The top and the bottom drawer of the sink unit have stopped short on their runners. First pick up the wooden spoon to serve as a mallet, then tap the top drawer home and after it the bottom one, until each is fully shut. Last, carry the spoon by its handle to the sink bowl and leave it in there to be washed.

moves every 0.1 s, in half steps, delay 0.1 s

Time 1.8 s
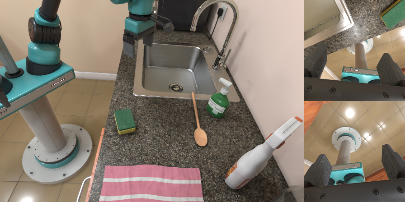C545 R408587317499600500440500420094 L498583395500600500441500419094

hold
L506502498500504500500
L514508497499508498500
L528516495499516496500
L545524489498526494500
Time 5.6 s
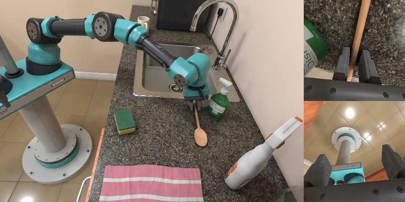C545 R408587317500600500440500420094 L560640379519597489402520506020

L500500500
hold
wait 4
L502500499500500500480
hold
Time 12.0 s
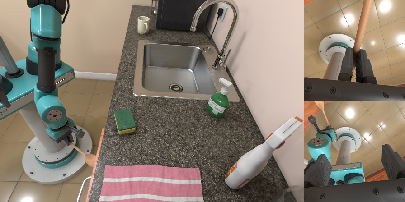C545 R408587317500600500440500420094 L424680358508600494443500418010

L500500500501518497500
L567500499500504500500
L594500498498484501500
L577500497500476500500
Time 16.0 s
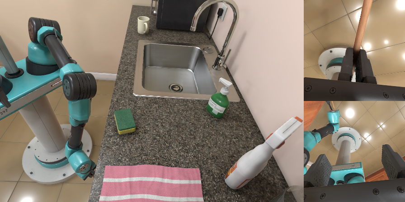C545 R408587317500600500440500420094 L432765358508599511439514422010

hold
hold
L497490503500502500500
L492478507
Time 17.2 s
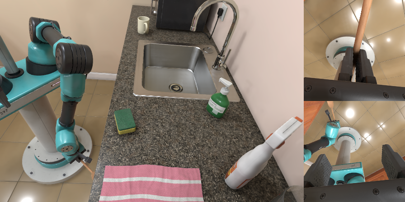C545 R408587317499600500440500420094 L422731367507599508434511425010

L499372542498502501500
L502372544498504501500
L504372543
L504372543498502501500
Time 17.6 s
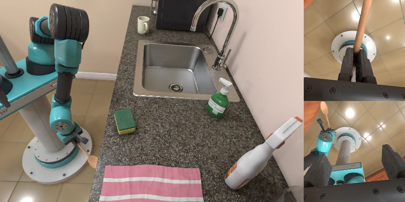C545 R408587317499600500440500420094 L421703376507600506432509427010

L504374543498504501500
L504372545
L504374543498502501500
L504374543498504501500
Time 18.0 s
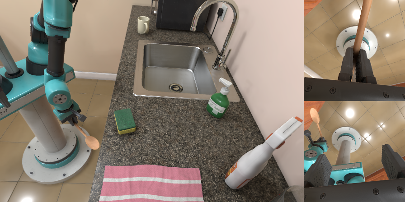C545 R408587317499600500440500420094 L422675385507600504431508428010

L508378544498504501500
L513382544
L525390551500502500500
L541404554498504501500
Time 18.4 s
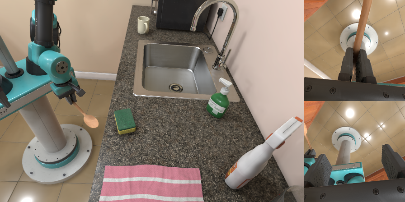C545 R408587317499600500440500420094 L424648395507600502429506429010

L561422557498504501500
L579436560498504501500
L596448565
L606462566499502498500
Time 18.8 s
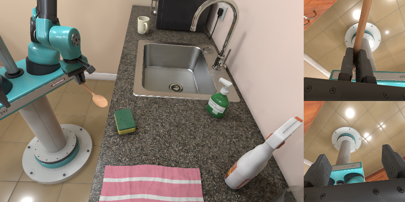C545 R408587317500600500440500420094 L437630407506600499427504432010

L614472563497504499500
L615482561
L620492557497502499500
L625498553497504499500
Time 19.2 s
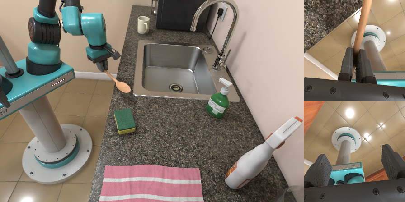C545 R408587317500600500440500420094 L460624421506600498426503433010

L628504550
L630510547499502498500
L632512549497504499500
L630510549
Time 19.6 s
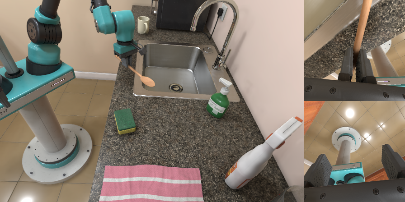C545 R408587317500600500440500420094 L487625432506600496424502435010

L628510548497502499500
L628514548497504499500
L616528544
L601542538499502498500
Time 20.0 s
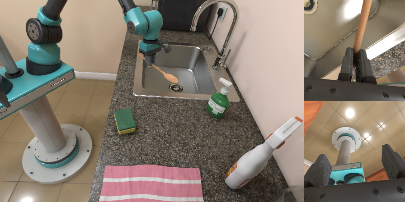C545 R408587317500600500440500420094 L515627443505600493422500437010

L582564532
L561584524497502499500
L539606516
L525622513
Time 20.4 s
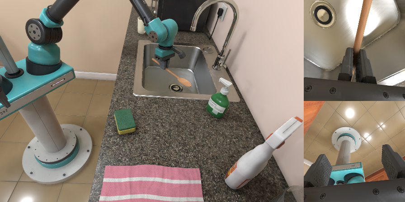C545 R408587317500600500440500420094 L532640449505600492421499438010

L515624508
L511620507
L506600506
L506580504
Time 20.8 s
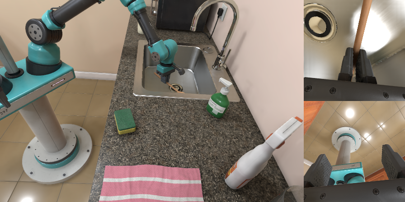C545 R408587317500600500440500420094 L536667452505600492421499438010

L505550503
L503532501
hold
L500504500
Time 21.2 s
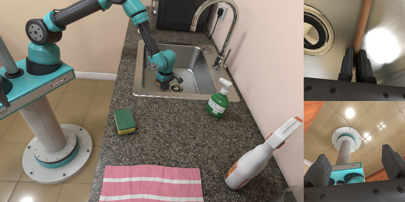C545 R408587317500600500440500420094 L537680452505600492421499438010

hold
hold
hold
L500504500
L500508500
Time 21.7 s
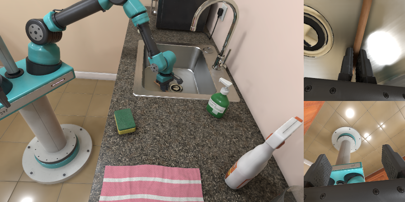C545 R408587317500600500440500420094 L537680452505600492421499438010

L500510500
L500512500
L500512500
L500512500
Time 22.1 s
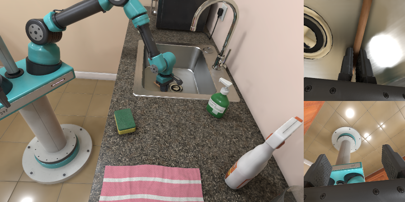C545 R408587317500600500440500420094 L537682452505600492421499438010

L500500500500500500500
hold
hold
hold
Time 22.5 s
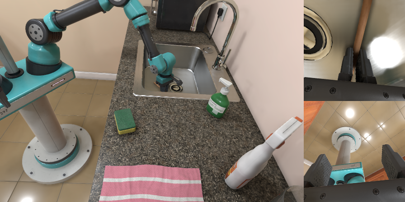C545 R408587317500600500440500420094 L537683452506599492421499438010

hold
hold
L500500500500500500530
L501500502
L501500502502500499500
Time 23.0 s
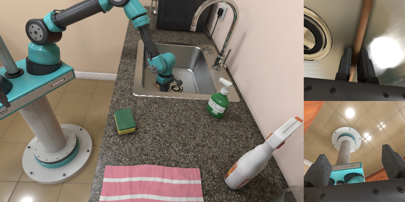C545 R408587317500600500440500420094 L537683452506599492421499438019

hold
hold
hold
hold
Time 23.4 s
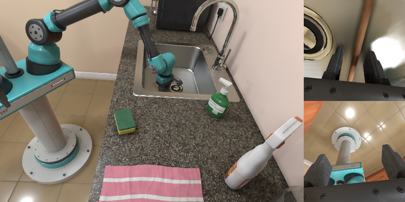C545 R408587317500600500440500420094 L537683452506600492421500438040

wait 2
L500492500
L497480499
L497456499
L496432499501500502513
